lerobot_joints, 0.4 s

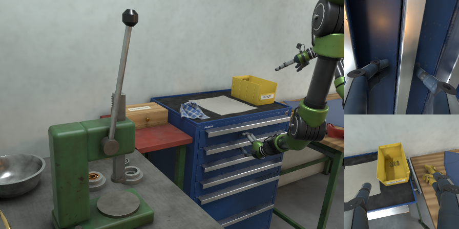R joints 19 13 122 49 -93 81, 627 -299 1192, 76 -9 -64, -12 -99 0, 126, tips 0 -75 146, 12 74 147, -12 74 147. L joints -35 3 59 -55 -31 76, 580 26 830, 100 0 -4, -4 0 -100, 51, tips 0 34 146, 12 -34 147, -12 -34 147. Torso joints 735. Base. Camera -508 1176 1489, 79 -51 -33, -53 -85 6
{"right_j1.pos": 19.2, "right_j2.pos": 12.8, "right_j3.pos": 122.5, "right_j4.pos": 48.9, "right_j5.pos": -92.5, "right_j6.pos": 80.6, "right_grip.pos": 100, "right_thumb_x.pos": 0.0, "right_thumb_y.pos": -74.9, "right_thumb_z.pos": 145.6, "right_index_x.pos": 11.5, "right_index_y.pos": 73.7, "right_index_z.pos": 146.7, "right_middle_x.pos": -11.5, "right_middle_y.pos": 73.7, "right_middle_z.pos": 146.7, "left_j1.pos": -34.9, "left_j2.pos": 2.7, "left_j3.pos": 58.9, "left_j4.pos": -54.9, "left_j5.pos": -31.3, "left_j6.pos": 75.5, "left_grip.pos": 41, "left_thumb_x.pos": 0.0, "left_thumb_y.pos": 34.3, "left_thumb_z.pos": 145.6, "left_index_x.pos": 11.5, "left_index_y.pos": -33.8, "left_index_z.pos": 146.8, "left_middle_x.pos": -11.5, "left_middle_y.pos": -34.1, "left_middle_z.pos": 147.0, "t1.pos": 735.3, "forward.pos": 0.0, "left.pos": 0.0, "turn_left.pos": 0.0}

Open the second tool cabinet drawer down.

{"right_j1.pos": 19.2, "right_j2.pos": 12.8, "right_j3.pos": 122.4, "right_j4.pos": 48.9, "right_j5.pos": -92.5, "right_j6.pos": 80.6, "right_grip.pos": 100, "right_thumb_x.pos": 0.0, "right_thumb_y.pos": -74.8, "right_thumb_z.pos": 145.6, "right_index_x.pos": 11.5, "right_index_y.pos": 73.6, "right_index_z.pos": 146.8, "right_middle_x.pos": -11.5, "right_middle_y.pos": 73.6, "right_middle_z.pos": 146.8, "left_j1.pos": -34.9, "left_j2.pos": 2.7, "left_j3.pos": 58.9, "left_j4.pos": -54.8, "left_j5.pos": -31.3, "left_j6.pos": 75.4, "left_grip.pos": 28, "left_thumb_x.pos": 0.0, "left_thumb_y.pos": 26.3, "left_thumb_z.pos": 145.6, "left_index_x.pos": 11.5, "left_index_y.pos": -25.4, "left_index_z.pos": 146.9, "left_middle_x.pos": -11.5, "left_middle_y.pos": -25.3, "left_middle_z.pos": 147.0, "t1.pos": 735.3, "forward.pos": 0.0, "left.pos": -0.1, "turn_left.pos": 0.0}
